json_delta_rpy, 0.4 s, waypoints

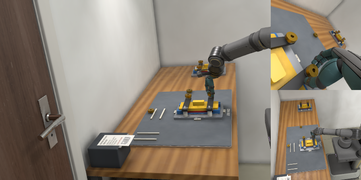R 396 -74 836, 0 0 -100, 30 -95 0, 34, tips 13 16 105, 21 62 105, 5 63 105. Base. Camera 285 1287 1338, 30 -90 -31, -95 -27 -14

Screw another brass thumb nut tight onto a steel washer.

{"arm": {"position": {"x": -0.2, "y": 0.5, "z": -1.3}, "rotation": {"roll": -0.2, "pitch": 0.1, "yaw": 51.6}, "thumb": {"thumb_x": -0.5, "thumb_y": -0.5, "thumb_z": 0.0}, "index": {"index_x": -1.0, "index_y": 1.0, "index_z": 0.0}, "middle": {"middle_x": 0.1, "middle_y": 0.2, "middle_z": 0.0}}, "base": {"forward": 0.7, "left": -0.2, "turn_left": 0.0}}
